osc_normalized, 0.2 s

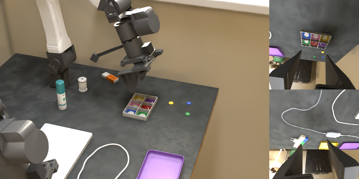R 341 -307 125, 37 8 -93, -32 95 -5, 75. L 341 276 89, 40 0 -92, 1 100 0, 75. Camera 763 -764 820, -31 77 -56, 93 38 0

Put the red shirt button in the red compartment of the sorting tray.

[0.000, 0.000, 0.000, 0.000, 0.000, 0.000, -1.00, -0.034, 0.001, 0.049, 0.000, -0.118, 0.003, -1.00]
